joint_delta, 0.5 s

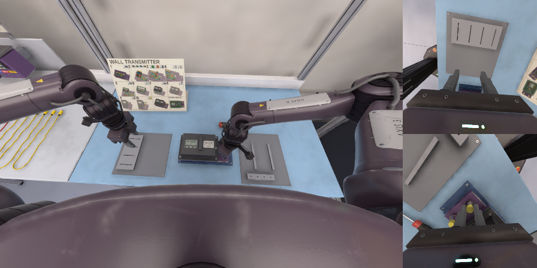R joints 87 35 -116 115 -64 -14 119, 363 -118 74, 1 1 -100, -75 67 0, 16. L joints 106 69 -115 123 -78 0 53, 384 289 185, 0 -1 -100, 100 1 0, 50. Torso joints 864. Base. Head 0 60. Camera 123 2 691, 49 0 -87, 0 -100 0

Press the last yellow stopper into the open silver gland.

R501500501501498500502511 L499500500499501500500500 B500500500
